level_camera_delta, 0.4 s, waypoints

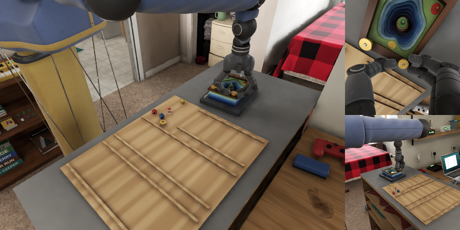R 225 501 740, 0 100 0, 98 0 -17, 24, tips 0 -24 159, 15 23 160, -15 22 160. Camera 1438, -2 63 78, 100 4 0

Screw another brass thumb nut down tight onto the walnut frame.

R501500499500408499500t500500500i500500500m500501500
